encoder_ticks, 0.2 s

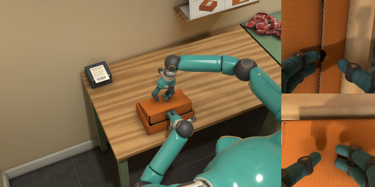R joints 99 30 -81 61 97 -73 147, 587 -6 127, 8 16 -98, -9 -98 -17, 21, tips 0 -20 145, 12 19 147, -12 17 146. L joints 43 20 -42 121 10 -94 52, 466 6 84, 64 -22 -74, -74 9 -67, 30, tips 0 23 145, 12 -22 146, -12 -27 147. Torso joints 472. Base. Camera -251 552 1364, 57 -30 -77, -49 -87 -2
3173,2384,1127,2744,3155,1213,3719,21,0,-20,145,12,19,147,-12,17,146,2532,2271,1570,3420,2158,984,2640,30,0,23,145,12,-22,146,-12,-27,147,472,0,0,2048

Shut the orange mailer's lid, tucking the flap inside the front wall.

3173,2388,1123,2763,3168,1175,3733,18,0,-16,144,12,16,146,-12,17,147,2533,2271,1573,3421,2163,982,2638,33,0,23,145,12,-22,146,-12,-31,148,472,0,0,2048
